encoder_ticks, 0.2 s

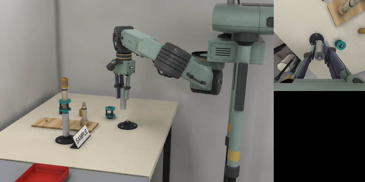R joints -79 110 68 129 61 93 -114, 556 46 139, 1 1 -100, 86 -52 0, 24. Torso joints 613. Base. Camera 171 1498 584, 21 -94 -28, -97 -22 1
1153,3301,2824,3515,2746,3109,753,24,613,0,0,2048

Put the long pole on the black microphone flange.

1136,3296,2838,3554,2751,3082,701,12,613,0,0,2048
